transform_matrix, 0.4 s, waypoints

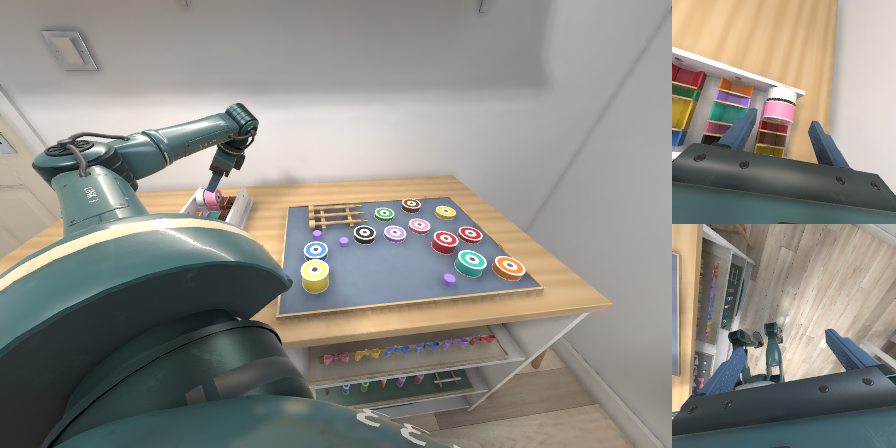R 379 -295 1107, 0 0 -100, 0 -100 0, 110. L 218 752 897, -38 50 -78, 57 79 23, 72. Base. Head 49 37. Camera 86 65 1186, 53 60 -60, 75 -66 0
right matrix: 1.000 -0.001 0.001 0.379 -0.001 -1.000 -0.001 -0.295 0.001 0.001 -1.000 1.107; gripper: 0.110
left matrix: -0.730 0.571 -0.375 0.218 0.358 0.787 0.502 0.752 0.582 0.232 -0.779 0.897; gripper: 0.072
base: 0.000 0.000 0.000
head: 0.852 0.646

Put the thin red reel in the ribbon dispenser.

right matrix: 1.000 -0.001 0.001 0.379 -0.001 -1.000 0.000 -0.295 0.001 0.000 -1.000 1.107
left matrix: -0.756 0.642 -0.132 0.310 0.571 0.744 0.348 0.633 0.322 0.188 -0.928 0.920
